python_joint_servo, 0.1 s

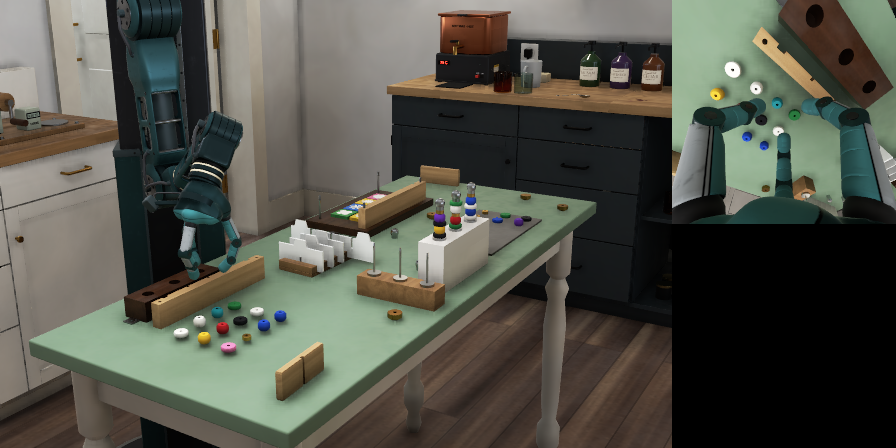R joints -30 -1 131 -36 -108 -138, 344 84 106, -6 -4 -100, -86 51 3, 50, tips 0 -33 152, 28 16 153, -29 17 152. Torso joints 723. Base. Camera 1830 151 644, -95 11 -30, 12 99 -2
arm.servo_j([-0.532, -0.020, 2.281, -0.631, -1.877, -2.417])
arm.gripper.move(0.050)
arm.move_thumb(0.000, -0.033, 0.152)
arm.move_index(0.028, 0.016, 0.153)
arm.move_middle(-0.029, 0.017, 0.152)
torso.move(0.723)
base.move(0.000, 0.000, 0.000)

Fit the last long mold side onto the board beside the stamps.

arm.servo_j([-0.625, -0.138, 2.354, -0.591, -1.818, -2.434])
arm.gripper.move(0.049)
arm.move_index(0.028, 0.017, 0.153)
